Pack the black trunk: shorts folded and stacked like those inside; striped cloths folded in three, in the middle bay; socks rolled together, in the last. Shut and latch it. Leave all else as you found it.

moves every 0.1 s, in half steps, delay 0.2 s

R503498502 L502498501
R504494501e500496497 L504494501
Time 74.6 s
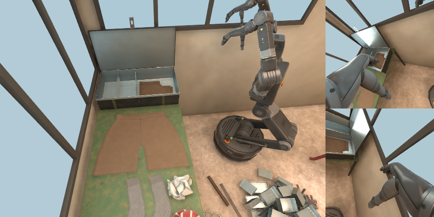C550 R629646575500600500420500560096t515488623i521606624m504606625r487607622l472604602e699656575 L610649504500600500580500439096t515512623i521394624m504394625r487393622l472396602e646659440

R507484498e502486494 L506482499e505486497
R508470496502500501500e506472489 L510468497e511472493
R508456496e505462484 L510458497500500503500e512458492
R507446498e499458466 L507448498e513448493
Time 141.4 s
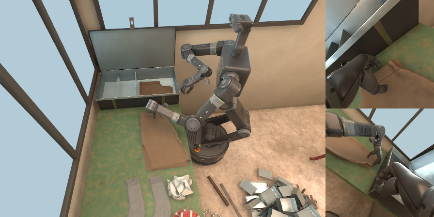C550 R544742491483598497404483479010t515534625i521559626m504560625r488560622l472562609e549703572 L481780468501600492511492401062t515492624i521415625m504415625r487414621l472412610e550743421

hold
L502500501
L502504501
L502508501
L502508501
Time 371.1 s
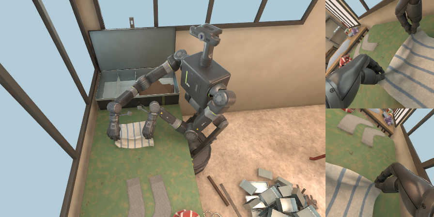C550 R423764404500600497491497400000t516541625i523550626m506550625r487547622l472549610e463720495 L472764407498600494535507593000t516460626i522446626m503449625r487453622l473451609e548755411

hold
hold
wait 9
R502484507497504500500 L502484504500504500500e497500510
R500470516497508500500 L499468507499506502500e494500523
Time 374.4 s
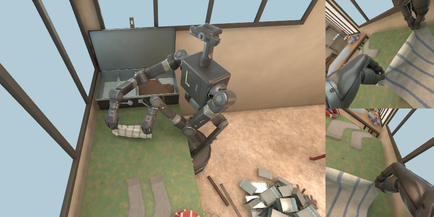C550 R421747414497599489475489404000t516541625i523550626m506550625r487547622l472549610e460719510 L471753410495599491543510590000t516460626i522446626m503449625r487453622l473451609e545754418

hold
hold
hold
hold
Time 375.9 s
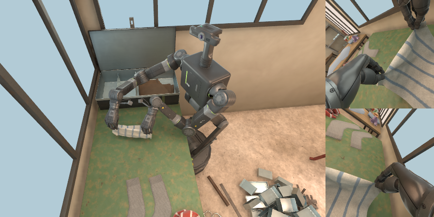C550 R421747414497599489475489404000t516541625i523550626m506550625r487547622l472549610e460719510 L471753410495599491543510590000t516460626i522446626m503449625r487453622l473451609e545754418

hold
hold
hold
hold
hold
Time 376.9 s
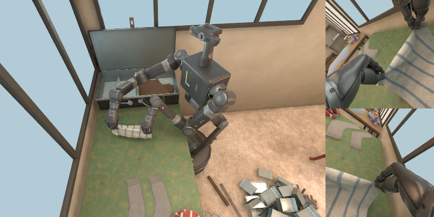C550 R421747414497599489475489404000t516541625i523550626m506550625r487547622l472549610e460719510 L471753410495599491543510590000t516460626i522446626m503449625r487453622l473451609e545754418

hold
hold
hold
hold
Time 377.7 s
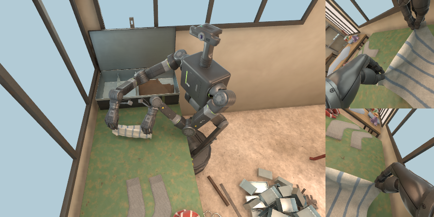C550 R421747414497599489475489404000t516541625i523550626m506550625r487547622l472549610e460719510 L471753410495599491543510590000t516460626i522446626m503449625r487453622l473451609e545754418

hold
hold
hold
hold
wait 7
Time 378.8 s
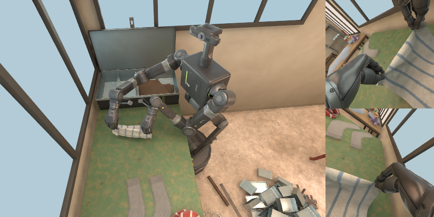C550 R421747414497599489475489404000t516541625i523550626m506550625r487547622l472549610e460719510 L471753410495599491543510590000t516460626i522446626m503449625r487453622l473451609e545754418

hold
hold
hold
hold
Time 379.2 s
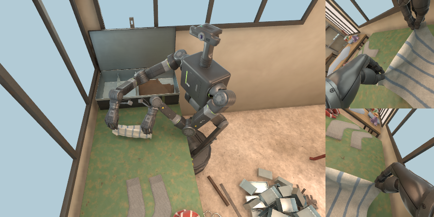C550 R421747414497599489475489404000t516541625i523550626m506550625r487547622l472549610e460719510 L471753410495599491543510590000t516460626i522446626m503449625r487453622l473451609e545754418

hold
hold
hold
hold
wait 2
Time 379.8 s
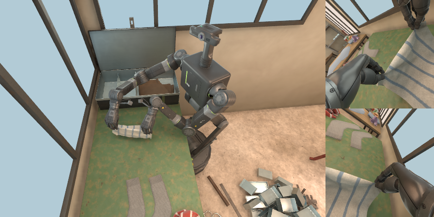C550 R421747414497599489475489404000t516541625i523550626m506550625r487547622l472549610e460719510 L471753410495599491543510590000t516460626i522446626m503449625r487453622l473451609e545754418

hold
hold
hold
hold
hold
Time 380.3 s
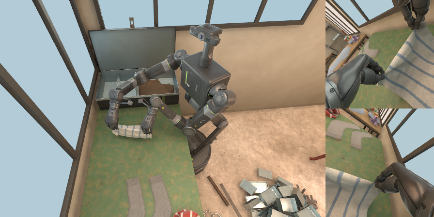C550 R421747414497599489475489404000t516541625i523550626m506550625r487547622l472549610e460719510 L471753410495599491543510590000t516460626i522446626m503449625r487453622l473451609e545754418

hold
hold
hold
hold
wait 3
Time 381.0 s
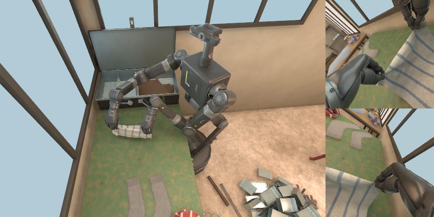C550 R421747414497599489475489404000t516541625i523550626m506550625r487547622l472549610e460719510 L471753410495599491543510590000t516460626i522446626m503449625r487453622l473451609e545754418

hold
hold
hold
hold
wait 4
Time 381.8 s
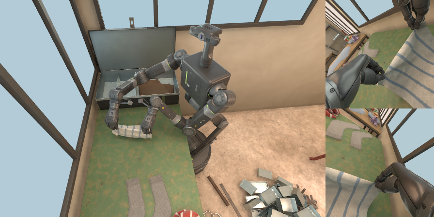C550 R421747414497599489475489404000t516541625i523550626m506550625r487547622l472549610e460719510 L471753410495599491543510590000t516460626i522446626m503449625r487453622l473451609e545754418

hold
hold
hold
hold
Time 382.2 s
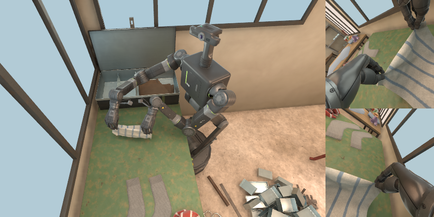C550 R421747414497599489475489404000t516541625i523550626m506550625r487547622l472549610e460719510 L471753410495599491543510590000t516460626i522446626m503449625r487453622l473451609e545754418

hold
hold
hold
hold
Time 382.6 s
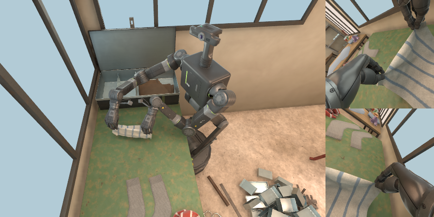C550 R421747414497599489475489404000t516541625i523550626m506550625r487547622l472549610e460719510 L471753410495599491543510590000t516460626i522446626m503449625r487453622l473451609e545754418

hold
hold
hold
hold
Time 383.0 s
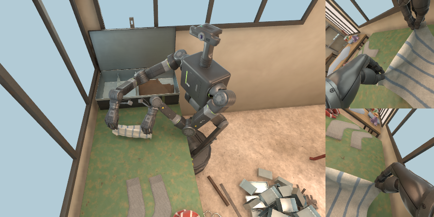C550 R421747414497599489475489404000t516541625i523550626m506550625r487547622l472549610e460719510 L471753410495599491543510590000t516460626i522446626m503449625r487453622l473451609e545754418

hold
hold
hold
hold
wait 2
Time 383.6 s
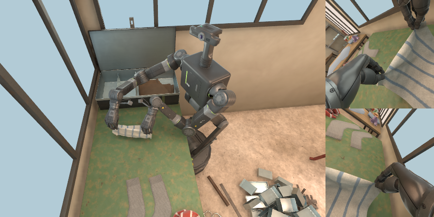C550 R421747414497599489475489404000t516541625i523550626m506550625r487547622l472549610e460719510 L471753410495599491543510590000t516460626i522446626m503449625r487453622l473451609e545754418

R503498500499506502500 L500496490499506502500
R503498500498510503500 L499494479496514502500e506502464
R500498500496516502500 L495488465495522503500e507498437
R498496499496520502500 L490482458495528503500e507492421
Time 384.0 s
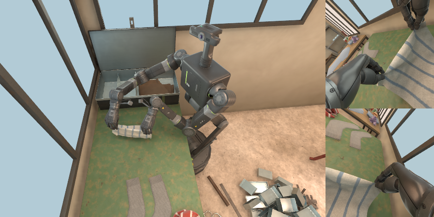C550 R420747414497599489473488404000t516541625i523550626m506550625r487547622l472549610e460719510 L470752409495599491545511588000t516460626i522446626m503449625r487453622l473451609e545754418

R494496498493522502500 L486476460493532505500e504486421
R493496499493522502500 L485474468493532505500e504486437
R489492504493526505500 L480468477493530505500e499486456
R486480512493526505500 L477460484495528506500e492484468
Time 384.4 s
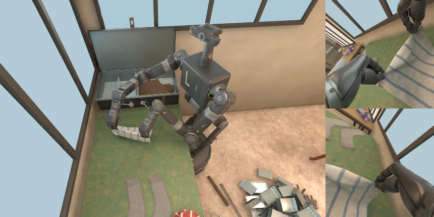C550 R419747414494599486461484409000t516541625i523550626m506550625r487547622l472549610e460721512 L467749401490599487562516577000t516460626i522446626m503450625r487453622l473451609e546752404

R483462525493528505500 L469450488495526506500
R481444533492528507500 L462442487494526508500
R480430538492528507500 L456436491494526508500e469464468
R480426541492526507500 L457434494494526508500e469450449
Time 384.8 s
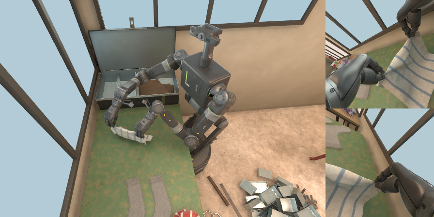C550 R416742417488598483445479419000t516541625i523551626m506550625r487547622l472549610e461723515 L461741397484598486575521563000t517460626i522446626m503450624r487453622l473451609e544749396

R484426539493524505500 L460432496497524508500e467438438
R488434534495520503500 L463436499498520506500e469434439
R488434531498518503500 L466436504499516504500e467430448
R487436533499514502500 L468438508499512504500e468426457
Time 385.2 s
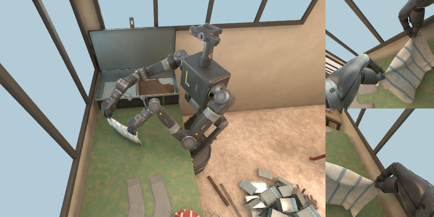C550 R411728425480596481432472432000t516541625i523550626m506550625r487547622l472549610e459720519 L452728396477596486583527548000t517460625i522446627m503450624r487453622l473451609e538739387

R485436534499514502500 L470436512499510504500e467422461
R485436534499514502500 L472436519500510503500e469422468
R488436534500512503500 L475436521499510502500e470420474
R488434534500512503500 L477436523499510502500e475422480
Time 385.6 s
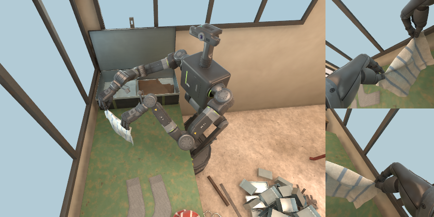C550 R408715432477596481426470440000t516541625i523550626m506550625r487547622l472549610e457715521 L444715398473595487586530541000t517460625i522446627m503450624r487453622l473451609e531724377

R490446528499510502500 L482446519500510503500e479442491
R494458521499508502500 L489458517500508503500
R500480510 L497478510
L500490503
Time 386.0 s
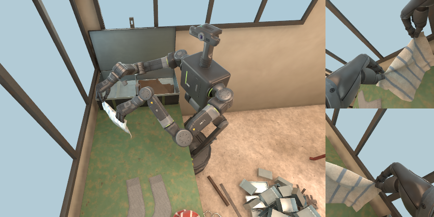C550 R405704438474595482422469446000t516541625i523550626m506550625r487547622l472549610e455709522 L439704403471595488589531535000t517460625i522446627m503450624r487453622l473451609e525709373

R503496500
hold
hold
hold
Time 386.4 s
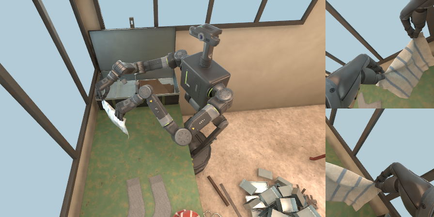C550 R404702439474595483421469447000t516541625i523550626m506550625r487547622l472549610e455708523 L439702404471595488589531534000t517460625i522446627m503450624r487453622l473451609e524707374

hold
L504498498
hold
hold
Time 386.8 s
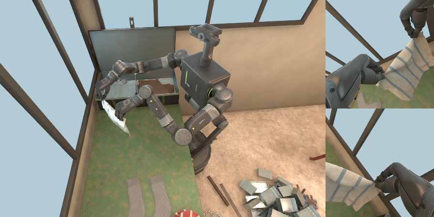C550 R404702439474595483421469447000t516541625i523550626m506550625r487547622l472549610e455708523 L439702404471595488589531534000t517460625i522446627m503450624r487453622l473451609e524708374

hold
hold
hold
hold
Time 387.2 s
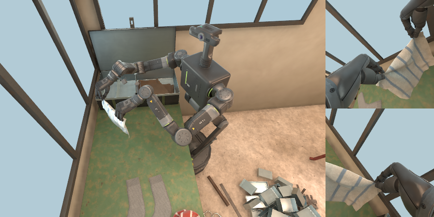C550 R404702439474595483421469447000t516541625i523550626m506550625r487547622l472549610e455708523 L439702403471595488589531534000t517460625i522446627m503450624r487453622l473451609e524708374

hold
hold
hold
hold
hold
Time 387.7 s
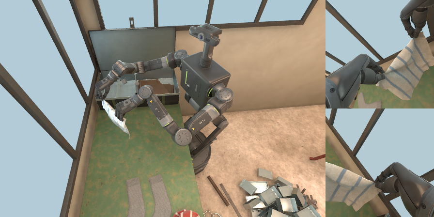C550 R404702439474595483421469447000t516541625i523550626m506550625r487547622l472549610e455708523 L439702403471595488589531534000t517460625i522446627m503450624r487453622l473451609e524708374

hold
R503494500 L506494499
R503482500e506496487 L506480499e496502518
R504464498e510488477 L504462501e495498532
R504448498e511476473 L502450501e493488538
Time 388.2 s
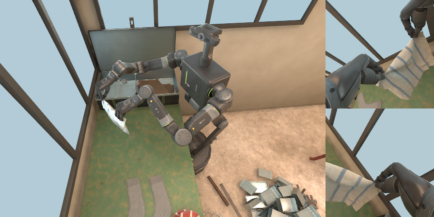C550 R404702439474595483421469447000t516541625i523550626m506550625r487547622l472549610e455708523 L439702403471595488589531534000t517460625i522446627m503450624r487453622l473451609e524708374

R503446500e510470475 L503446500e493480535
R503450500e509470479 L503450500e494480533
R503458500e509472482 L501456498e495482532
R503472500e511480486 L501472498e501490531
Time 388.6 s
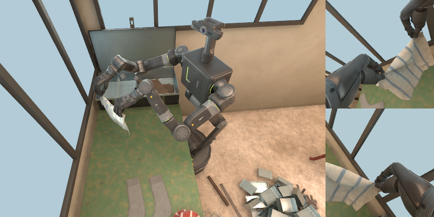C550 R404691439474595483421469447000t516541625i523550626m506550625r487547622l472549610e456704518 L439691404471595489589531534000t517460625i522446627m503450624r487453622l473451609e523705381

Re510494485 Le500502526
hold
R503500500
hold
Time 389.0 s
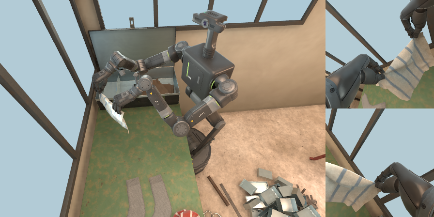C550 R404687439474595483421469447000t516541625i523550626m506550625r487547622l472549610e458700515 L439687404471595489589531534000t517460625i522446627m503450624r487453622l473451609e523703387

hold
hold
hold
hold
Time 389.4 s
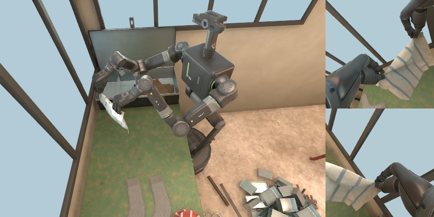C550 R404687439474595483421469447000t516541625i523550626m506550625r487547622l472549610e458700515 L439687404471595488589531534000t517460625i522446627m503450624r487453622l473451609e522704387

hold
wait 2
Re504508485
Re512520466
R504498498e519530454
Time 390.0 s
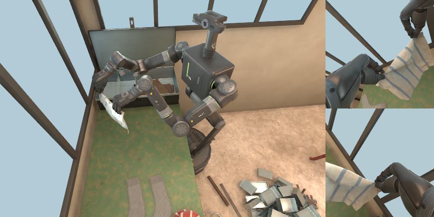C550 R404687439474595483421469447000t516541625i523550626m506550625r487547622l472549610e458700515 L439687404471595488589531534000t517460625i522446627m503450624r487453622l473451609e522703387

Re521528448
Re519522457 L504498498
hold
R504498501500502500500
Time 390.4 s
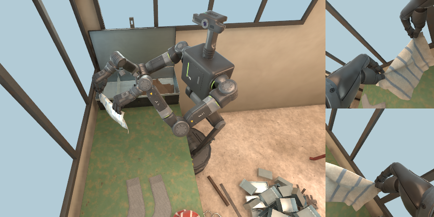C550 R404687439474595483421469447000t516541625i523550626m506550625r487547622l472549610e462705507 L439687404471595488589531534000t517460625i522446627m503450624r487453622l473451609e522703387

hold
hold
hold
hold
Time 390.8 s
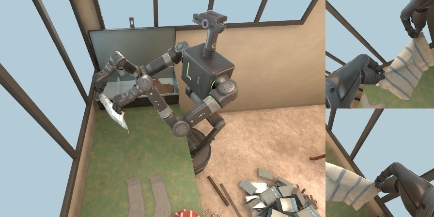C550 R404687439474595483421469447000t516541625i523550626m506550625r487547622l472549610e463707504 L439687403471595488589531534000t517460625i522446627m503450624r487453622l473451609e523703387

hold
B500500498
R503496500 B500501491
B500501480
B499502467
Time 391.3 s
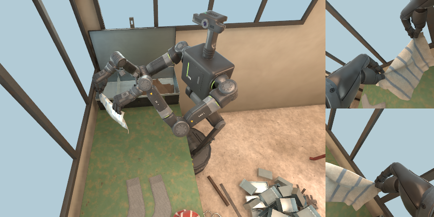C550 R404687439474595483421469448000t516541625i523550626m506550625r487547622l472549610e463707504 L439687404471595489589531533000t517460625i522446627m503450624r487453622l473451609e522703387

B499503455
B499504445
B500504435
B499505428
